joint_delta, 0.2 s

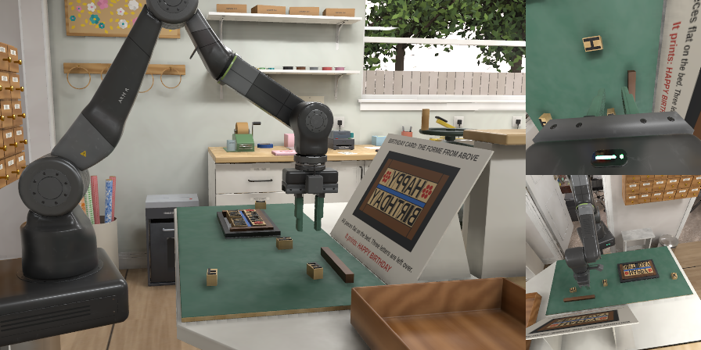R joints 16 40 83 1 58 -88, 538 -199 85, 0 1 -100, 95 -31 -1, 29. Torso joints 482. Camera -27 -1054 355, 46 87 -16, 88 -47 0

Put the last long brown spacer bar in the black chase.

R558534448497512449500
